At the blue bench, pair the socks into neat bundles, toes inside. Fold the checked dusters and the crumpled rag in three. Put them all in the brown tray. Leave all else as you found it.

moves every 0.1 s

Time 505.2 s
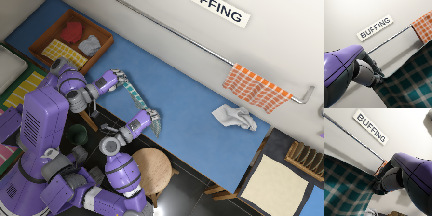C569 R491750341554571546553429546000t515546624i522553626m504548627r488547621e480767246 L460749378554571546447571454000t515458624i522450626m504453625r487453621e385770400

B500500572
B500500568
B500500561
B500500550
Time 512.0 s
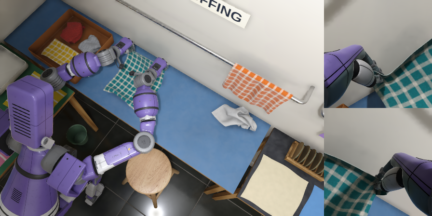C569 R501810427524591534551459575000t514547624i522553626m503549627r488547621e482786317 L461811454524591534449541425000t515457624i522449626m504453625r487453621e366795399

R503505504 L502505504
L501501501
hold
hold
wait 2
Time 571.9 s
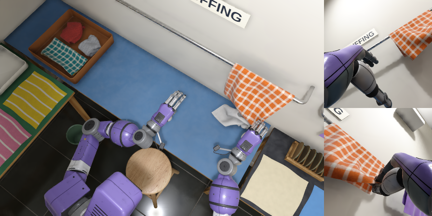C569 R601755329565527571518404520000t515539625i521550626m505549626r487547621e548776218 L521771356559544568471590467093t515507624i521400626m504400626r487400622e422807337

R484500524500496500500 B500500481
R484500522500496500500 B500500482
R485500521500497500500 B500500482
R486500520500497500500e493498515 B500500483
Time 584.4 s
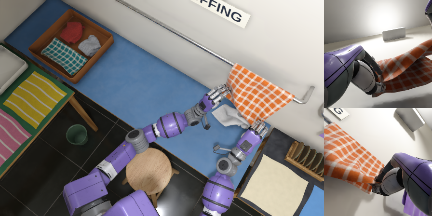C569 R601755329566527571518404520000t515539625i521550626m505549626r487547621e534777224 L573760366582466547530594517017t515473625i521439626m504443626r488439622e473810324

L502503500t500494500i500506500m500506500r500506500
L501503501t500494500i500507500m500506500r500506500
L501503501t500494500i500507500m500506500r500506499
L501503501t500494500i500507499m500506499r500506499
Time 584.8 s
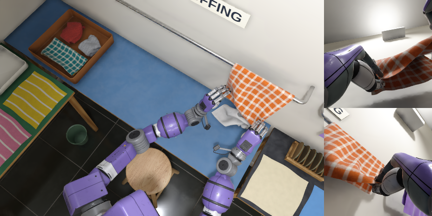C569 R601755329566527571518404520000t515539625i521550626m505549626r487547621e534777224 L573761367582466547530594517005t515467625i521446626m504449626r488445622e473809324

L501503500t500494500i500507498r500506500
Lt500494499
Lt500493500r500504500
Lt500496499i500501500
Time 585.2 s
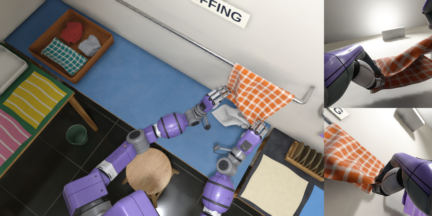C569 R601755329566527571518404520000t515539625i521550626m505549626r487547621e534777224 L574761367582466547530594517000t515464626i521450626m504452626r488452622e474809323

Lt501482494i499509497m501506498
Lt503468486i498518492m501510495r500501500
Lt505459478i497524488m502512493
hold
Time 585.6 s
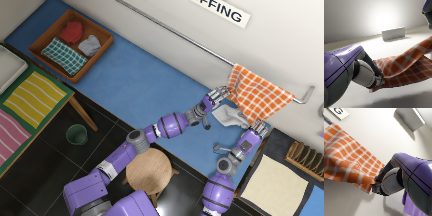C569 R601755329566527571518404520000t515539625i521550626m505549626r487547621e534777224 L574761367582466547530594517000t516461625i522450626m503456624r488453622e474809323

hold
Lm502508495
hold
hold
hold
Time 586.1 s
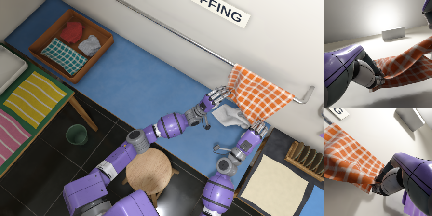C569 R601755329566527571518404520000t515539625i521550626m505549626r487547621e534777224 L574761367582466547530594517000t516461625i522449626m504455624r488453622e474809323

hold
hold
R500501499 L498498498498499503500
R500502498 L495495495496498506500
R500502495499501501500 L491492491494497509500
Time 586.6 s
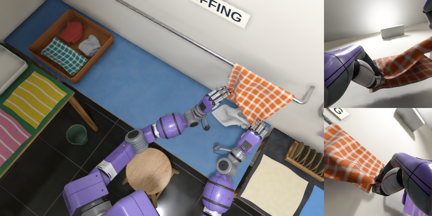C569 R601755329565527571518404520000t515539625i521550626m505549626r487547621e535778223 L573761366582469548527595515000t516461625i522449626m505455625r488453622e471812325

R499502493 L490490488493497511500e487528496
R498501493 L491491487494498510500e496528487
R499501493499500501500 L492493489495498508500e505524481
R499500494 L493494491496497508500e512522475
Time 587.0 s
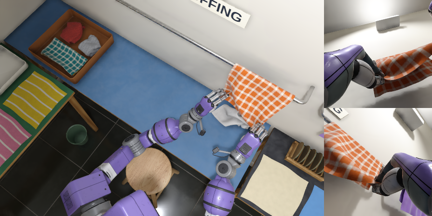C569 R600756326566529570519404521000t515539625i521550626m505549626r487547621e537777219 L569758362584487553512599506000t517461625i522449626m505455625r488453622e468823320

R499499494499500501500 L492493492497498506500e511517478
R498499494499501501500 L492493491497498505500e505509488
R498498493499501501500 L494494492497498505500e497501502
R497498493498500502500 L496495491497499506500
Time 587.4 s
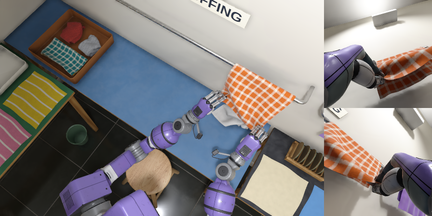C569 R600756324566530569521405522000t515540625i521550626m505549626r487547621e539776215 L566755358583496556503600502000t517461625i522449626m505455625r488453622e470827315

R497498491498500502500 L496496490496499506500
R494495487498501502500 L494494486494499508500
R492493481497502503500 L493493481492498511500
R491490477496502504500 L492492478491498513500
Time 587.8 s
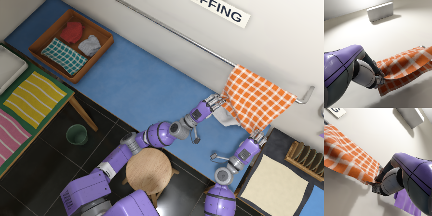C569 R597754318566534567524406524000t515540625i521550626m505549626r487547621e542772208 L564754353581510557492600494000t517461625i522449626m505455624r488453622e464821325

R490491475496501504500 L492492476491498513500
R490492475496501504500e503479472 L493492477492498512500e503477509
R491493475496502505500 L494492477493499511500
R490492475495504505500 L493492477493499510500
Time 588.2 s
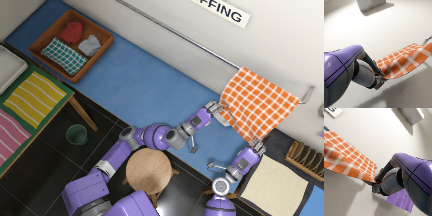C569 R593751308565542563530409529000t515540625i521550626m505549626r487547621e543764196 L561751343576530557476595482000t517461625i522449626m505456624r488453622e465812328

R490493474495504505500 L494492477493499509500
R490493473496504504500 L495492477493499509500
R491493472496504504500 L495492476493498509500
R491494472496504505500e499492477 L495493475493498509500
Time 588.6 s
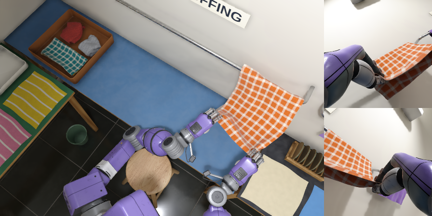C569 R590749298566548558537412531000t515540625i521550626m505549626r487547621e542758186 L558749335572543555466590474000t517461625i522449626m505456624r488453622e472805326

R491496472496504505500e500497478 L495495476494499509500
R491498472496504504500e501502479 L497497476495501507500
R491499473497504503500e501503481 L497498476496503505500
R492499473498504503500e500502480 L498499477497504503500
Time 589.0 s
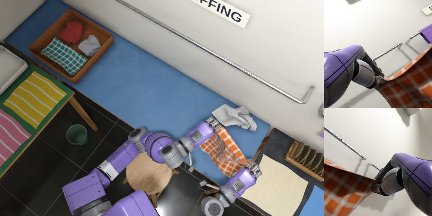C569 R585748285566555550544417534000t515540625i521551626m505549626r487547621e543758178 L556748323566556550456583467000t517461625i522449626m505456624r488453622e478800323

R493499472498504503500e500503481 L498499476498504503500
R493500471498504503500e501507483 L499500476498504503500
R494500471498504503500 L500499475498504503500
R494500471498505503500 L500499476498504503500
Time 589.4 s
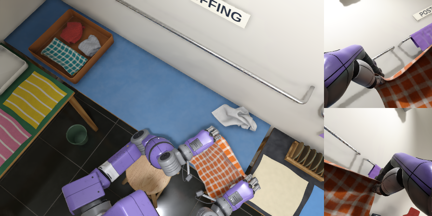C569 R582748273567559545549419533000t515540625i521551626m505549626r487547621e543760170 L555748313567559545451580467000t517461625i522449626m505456624r488453622e481798320

R493499472498505503500e497500483 L500499475498504503500
R493499472497504503500e498504484 L499499476498504503500
R493499472497504503500e498505483 L499500475498505503500
R493500471498504503500 L499500475498505503500
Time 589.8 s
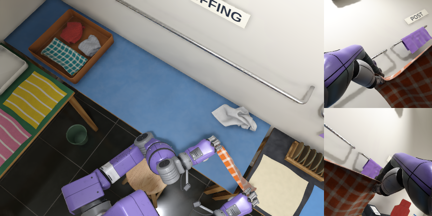C569 R580748262567563540554422532000t515540625i521551626m505550626r487547621e542762162 L555748304567563540446578468000t517461625i522449626m505456624r488453622e485795316

R493500472499504503500e497505483 L498500475499504503500
R493500472499504503500e497507484 L498500474499503502500e507491492
R493501472498504503500 L498500474499503502500e504487496
R493500472498503502500 L498500475499504502500e503484497
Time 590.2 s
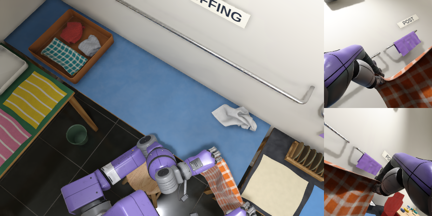C569 R576748249566566535559425530000t515540625i521551626m505550626r487547621e540764155 L554748292566566535441575470000t517461625i522449626m505456624r488453622e488792312

R492500471499503502500 L498500474499504503500e502483499
R492501471499504503500 L498501474498504503500e502482498
R493501473499504503500e495506485 L498500475498503502500e501483499
R493501475499503502500e497509488 L497501477499503502500e501483498
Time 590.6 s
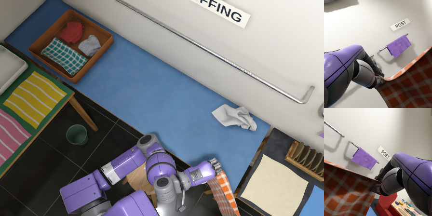C569 R573748237566569530563427528000t515540625i521551626m505550626r487547621e537765147 L553748281566569530437572471000t517461625i522449626m505456624r488453622e489785312

R495501477499503502500 L498501479499503502500e500484499
R496500482499502502500 L498500483e500487499
R496501487 L498501488499502501500e500489498
R498500493499501501500 L499500493
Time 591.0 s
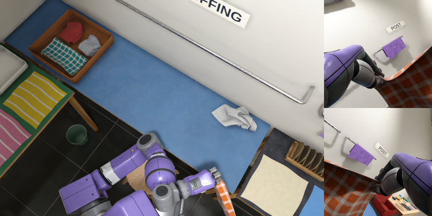C569 R571749229565570528565429527000t515540625i521551626m505550626r487547621e535767142 L552748274566570527435571473000t517461625i522449626m505456624r488453622e489779311

hold
hold
hold
hold
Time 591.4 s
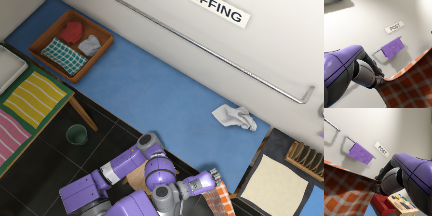C569 R571749228565571527566429527000t515540625i521551626m505550626r487547621e535767142 L552749273566571527435571473000t517461625i522449626m505456624r488453622e489779311

hold
hold
hold
hold
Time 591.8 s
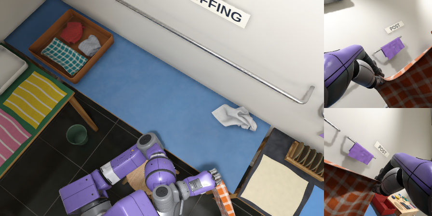C569 R571748228565571527566429527000t515540625i521551626m505550626r487547621e535767142 L552749273566571527435571473000t517461625i522449626m505456624r488453622e489779311

hold
hold
hold
hold
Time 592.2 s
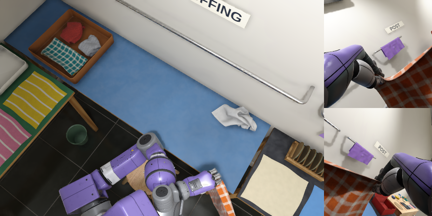C569 R571748228565571527566429527000t515540625i521551626m505550626r487547621e535767142 L552749273566571527435571473000t517461625i522449626m505456624r488453622e489779311

hold
hold
hold
hold
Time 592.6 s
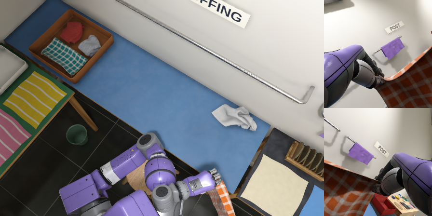C569 R571748228565571527566429527000t515540625i521551626m505550626r487547621e535767142 L552749273566571527435571473000t517461625i522449626m505456624r488453622e489779311

hold
hold
hold
hold
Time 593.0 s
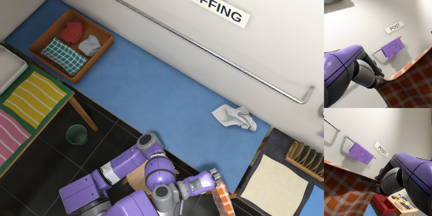C569 R571748228565571527566429527000t515540625i521551626m505550627r487547621e535767142 L552749273566571527435571473000t517461625i522449626m505456624r488453622e489779311

hold
hold
hold
hold
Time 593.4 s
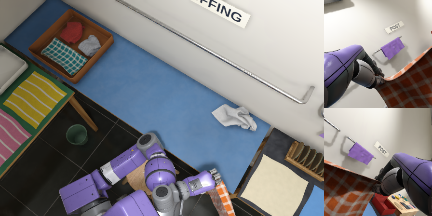C569 R571748228565571527566429527000t515540625i521551626m505550627r487547621e535767142 L552749273566571527435571473000t517461625i522449626m505456624r488453622e489779311

hold
B499503506
B495509520
B490516538
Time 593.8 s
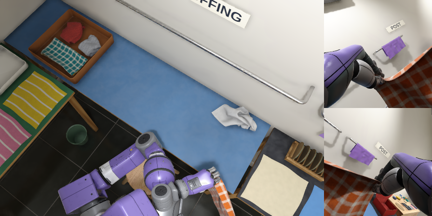C569 R570749232564571529565430528000t515540625i521551626m505550627r487547621e535767145 L550749276565571528435571472000t517461625i522449626m505456624r488453622e486779313

L498499503500500500500 B486522553
B483527564
L499500501 B482530568
B482529569
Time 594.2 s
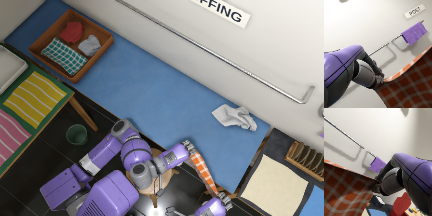C569 R553749263559571539559430539000t515540625i521551626m505550626r487547621e534767171 L526749303559571539441571461000t517461625i522449626m505456624r488453622e457779328

B483527563
B487521551
L501500498 B491515534
Li496525487 B496507518
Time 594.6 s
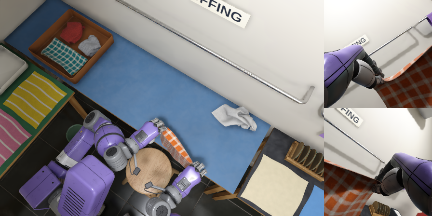C569 R535748286553571547553429547000t515540625i522551626m505550626r487547621e529767194 L503748322553571547447571453000t517461625i522449626m505456624r488453622e429779337

B499504507
B500507507
B499515513
B498522520
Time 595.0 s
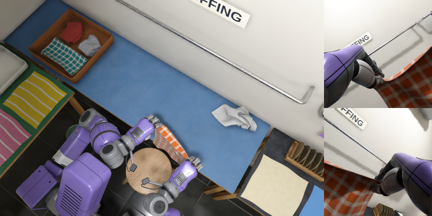C569 R531749291551571549552430549000t515540625i522551626m505550626r487547621e527767199 L498749326551571549448571452000t517461625i522449626m505456624r488453622e423779340

B498528525
B498532529
B497535532
B497536533
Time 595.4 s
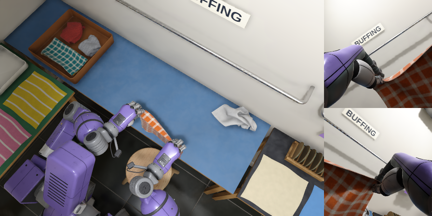C569 R514749310547571553547430553000t515540625i522551626m505550626r487547621e519767217 L477749343547571553453571447000t516460625i522449626m505456624r488453622e403779349

B497535532
B497533530
B497530527
B498525523
